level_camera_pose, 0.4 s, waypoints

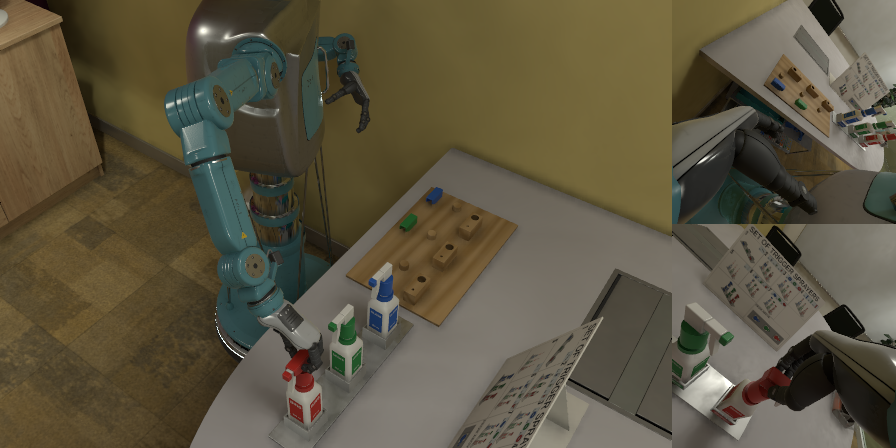R -70 1046 740, 0 100 1, 82 1 -58, 16, tips 15 29 124, 23 59 125, 5 60 126. L 17 1097 1598, -46 22 -86, -77 -58 27, 96, tips 15 12 123, 21 -106 124, 4 -106 125. Base. Camera 1281, -1 69 72, 100 1 0
R483761435500600501582501442016t500500500i500500500m500500500 L504774649454522414423442527096t500500500i500500500m500500500 B500500500

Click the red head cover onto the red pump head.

R483762435500600501579501439001t502516496i498490496m500495498
